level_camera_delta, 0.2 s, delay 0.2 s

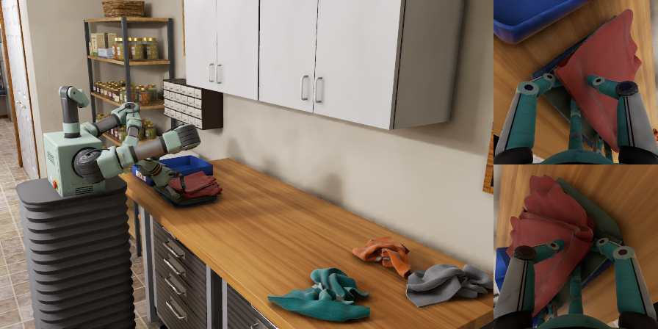R -304 706 2001, 55 75 36, -63 66 -41, 39, tips 0 -28 147, 24 14 147, -24 14 147. L -403 705 2153, 55 75 36, 63 -66 42, 39, tips 0 28 147, 24 -14 147, -24 -14 147. Base. Camera 765, 0 28 96, 100 -1 0

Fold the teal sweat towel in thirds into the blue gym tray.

R500500500500500500499t500500500i500500500m500500500 L500500500500500500499t500500500i500500500m500501500 B494500500
